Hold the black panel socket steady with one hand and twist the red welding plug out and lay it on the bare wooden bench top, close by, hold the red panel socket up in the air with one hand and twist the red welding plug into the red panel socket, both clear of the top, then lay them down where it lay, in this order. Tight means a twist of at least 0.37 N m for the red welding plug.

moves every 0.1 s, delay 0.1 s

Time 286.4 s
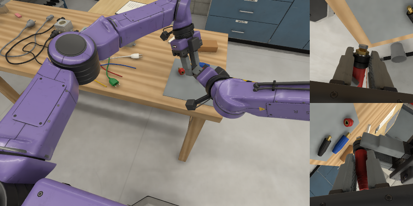C555 R539609361483544588423438516021e608544268 L537615366532588465578496562028e459567327

R501500499534446453500
R501501499532448455500
R501502498530452459500
R503504499527457462500e526577484
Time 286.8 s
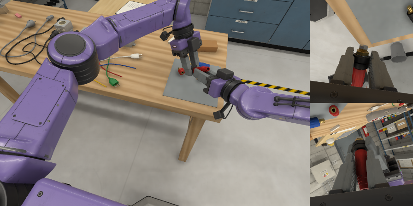C555 R539609361450529582414485452021e618555262 L536615366532588465578497562028e458567327

R505504499525461466500e518575487
R506504499521468472500e507559494
R504503498514479482500
hold
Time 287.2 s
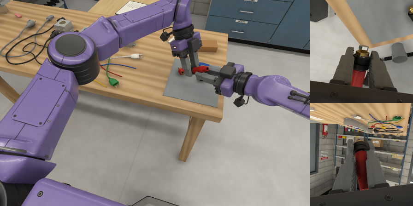C555 R540609361429532563445531422021e625577258 L536616366531588465579497562027e458567327

R499501498503495496500
hold
hold
hold
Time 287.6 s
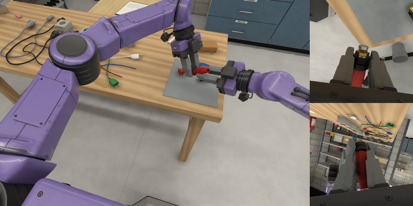C555 R541610361426534558456541420020e625581258 L536616365531588464579497561027e459567327

hold
R499500498501496497500
R500499498503493494500
R500499498506490492500
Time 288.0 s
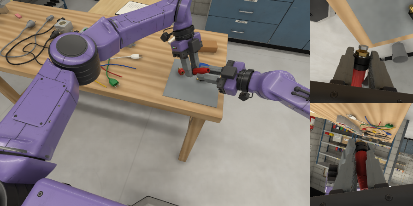C555 R541610361426535557459543420020e625582258 L536616365531588464579497561027e459567327

R499499499507488490500
R499499499508486489500
R500500500498502502500 L500500500500500500500
L500500500
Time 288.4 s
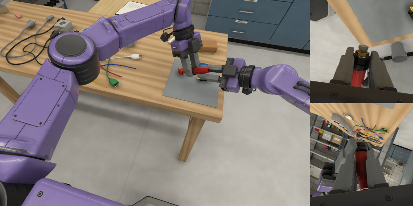C555 R541610362424538552471552420020e624582260 L537616365532588464578497562027e458567327

hold
R500499499
hold
R499500500499501501519
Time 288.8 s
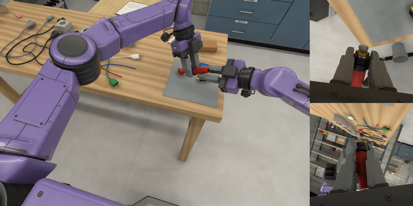C555 R541610361425536555464547419020e624582259 L537616365531588464579498561027e459567327

hold
hold
hold
R502499499500501501500
R506498496499503503500
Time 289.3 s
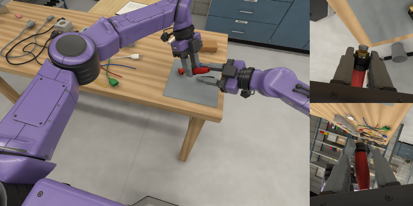C555 R541610361425536555463546419039e625582259 L537616365532588464579497562027e459567327

R512497493498505505500 L498502502502500502500
R518494487497506506500 L496507507508500506500
R521491483495508508500 L493513514514501511500
R520487479493512513500 L490519521520501516500
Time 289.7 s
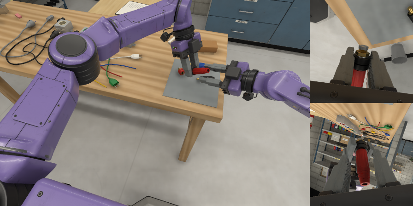C555 R544609359426534558458543420039e626582255 L536617366530589466579497562027e459567327

R516485478490517518500 L488522525524501519500
R510484479487521522500 L487524527527501521500
R503485483485524525500 L486523527528501522500
R497489487484526528500 L487522525528502522500
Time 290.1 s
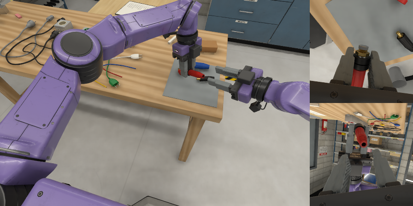C555 R549605353431528567439527425039e631578246 L533623373512599488580498560027e462564326

R494495492483528530500 L488522523526502520500
R493500496483530533500 L490526520521501516500
R494505499482531534500 L492530517515501512500
R493509501483531536500 L494533512509500507500
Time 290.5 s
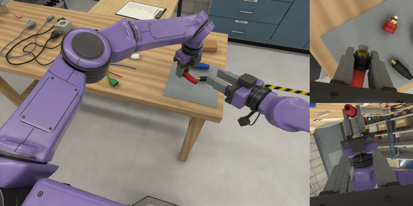C555 R547602350446520582416486448039e628559247 L529632381489598518581499558027e468564324

R491512502483530537500 L497534507
R490515502484528539500 L498531504
R489517503484527540500 L500526501
R489519504485526542500 L500519500
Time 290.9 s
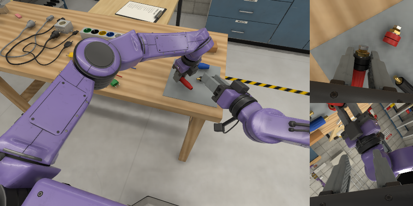C555 R544606350467519593419445482039e624560257 L528642384484596523581499558027e470570324

R490520505485524543497 L500513500
R491521505485523544500 L500507500
R493521505485521545500 L500503500500500500519
R495521504484519546494e496532511
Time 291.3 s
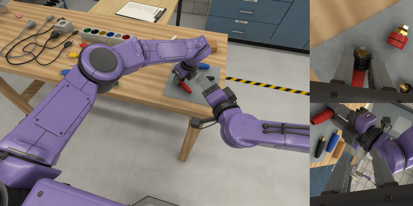C555 R542611352481522596447416509036e620565264 L528647384484596523581499559027e471572324

R497520504484517546485 L500498499
R499520505483515547500 L501493498498500498500
R501520507483513546490 L501488498495500497500
R502521510482511546500 L502483497493500495500
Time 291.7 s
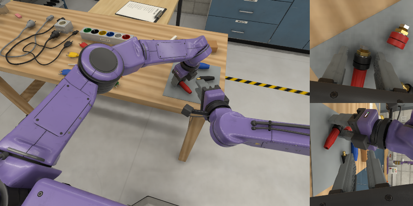C555 R540618353487531594497405531021e619574267 L528646384484596523581499559046e470571324

R501522513481510546496 L502481497493500495500
R501522516480508546500 L502482497493500495500
R499522519479507545495 L502485497494500496460
R498521520479505543500 L501491498496500497460
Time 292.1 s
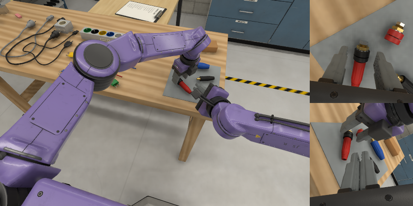C555 R541625357479542588546425547005e621583264 L528641383489598516581499558046e469569324

R497520521480504539500 L500495499498500499460
R495518520481503536500 L500498500499500500487
R495516519481502532500
R494513517483502527500 L500500500
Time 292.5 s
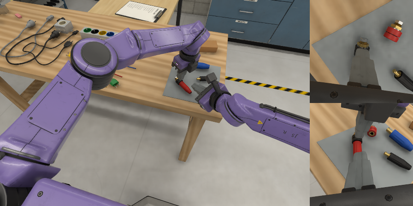C555 R540632364462548579577469556000e620588265 L529638382491599513581499559000e469569324

R494510514485501522500e492497511
R495507511489501516500
R496504507492501511500
R498502504
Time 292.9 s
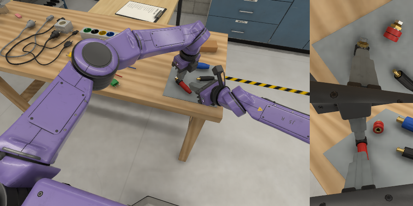C555 R538635368452550572581495558000e618588267 L529638382491599513581500559000e469569324

R499501502498500503500
hold
R500500500
hold
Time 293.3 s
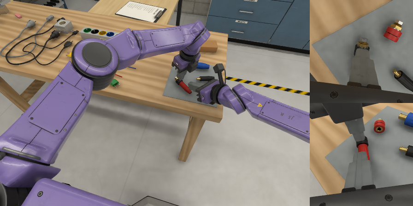C555 R537636370449550570582502558000e617587268 L529638382491599513581500559000e469569324

hold
R498501503 L500501500
R496503506 L500502500
R495505510 L499503501
R494506512 L499503501
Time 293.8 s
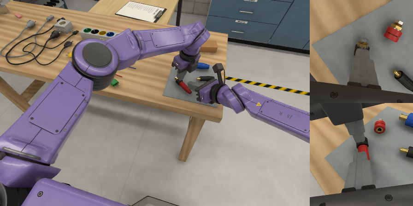C555 R537637371449550570582502558000e616587270 L529639383491599513581500559000e469569324

R495505511 L499502501
R495505509 L499502501
R497505506 L499503500
R498506503500499500500 L500505500
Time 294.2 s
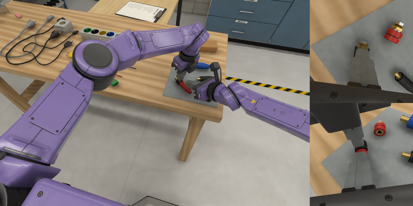C555 R535638374449550570581502558000e614588272 L528640383491599513581500559000e469569324

R500505501 L500506500
R500505500 L500506500
R499503500 L500505500
R499503500 L499506500
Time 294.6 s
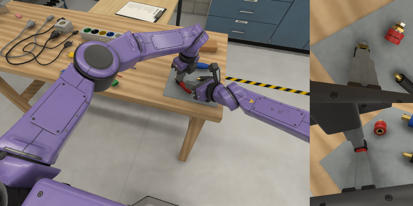C555 R535640375448550570581502559000e613588273 L528641383491599513581500559000e469570325

hold
L500506500500500500500
hold
hold
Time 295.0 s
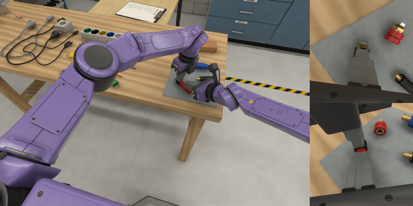C555 R535640375448549570581502559000e613588274 L528641384492599513581499559000e469571325

hold
R499505501 L499508500
R499506501 L499509500
R499508502 L499511501
R499509502 L499512501
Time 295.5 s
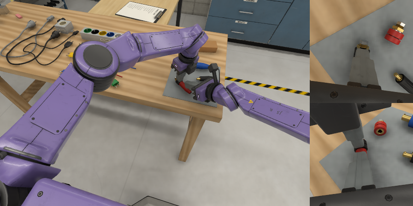C555 R535640375448549570581502559000e613589274 L528641384492599514581498559000e469571325

L499513501
R498510502 L499514501
hold
hold
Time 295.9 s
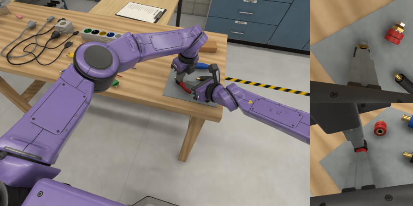C555 R535640376448549570581501559000e613589275 L528641384492599514581498559000e469571326

hold
R498512502 L499516501
R498515502 L500518502
R497517502 L500520502
R497519502 L500522502
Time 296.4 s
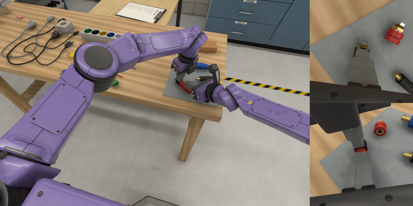C554 R535640377448548571581501558000e613590275 L528641385492599514581498559000e469571327

R497520503 L500523503
R496521503 L500524503
hold
hold
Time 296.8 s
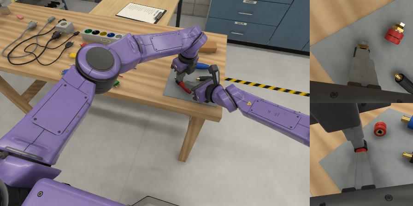C554 R535640377448547572581500558000e613591276 L529641386493599515581497559000e470572327

hold
R496521502 L501524503
R495522502 L502524504
R494522501
R493523500 L503525505
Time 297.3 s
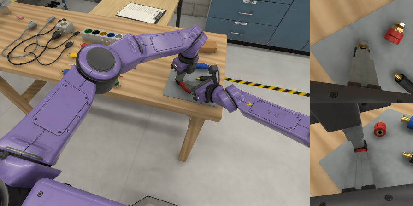C554 R535640377449547572581500558000e613592276 L529641386492599514581498559000e470572327

R492524499 L504525505
R491524499 L505525506
R490524498
R489525498 L505525506
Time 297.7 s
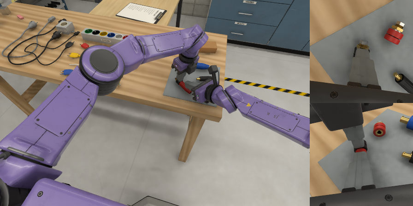C554 R536640378450546573582499557000e613593275 L529641386492599514581499559000e472573327

L505525506
hold
hold
hold
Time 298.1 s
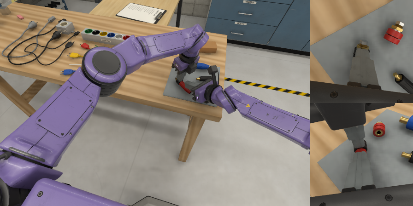C554 R536640378450546574582498557000e613594275 L529641386491599513581499559000e473573327

R489525497 L505524506
R488525497
L506523507
R487525496
hold
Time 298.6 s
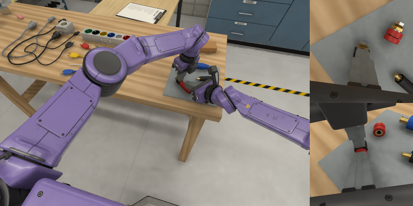C554 R536640377450546574582498557000e613594275 L529641386491599513581500559000e474574326

hold
hold
hold
R488526497 L506523507
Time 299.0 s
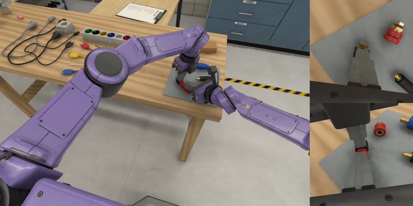C554 R535640377450546574582498557000e613595275 L529641386490599513581500559000e474574326

L507523507
R488527496
L508523508
hold
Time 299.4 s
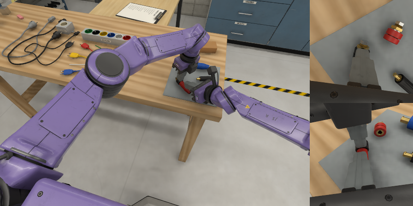C554 R535640377451546574582498556000e613595275 L530641386490599513581500559000e474574326

hold
hold
hold
R488528497
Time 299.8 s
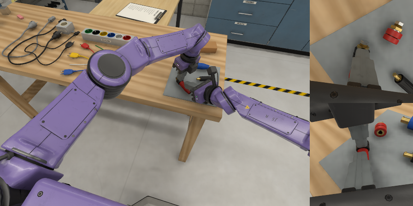C554 R535640377450546574582498557000e613595275 L530641387490599513581501559000e476575325

L508523508
L509523509
R489529497 L510524509
R489529497 L510524509
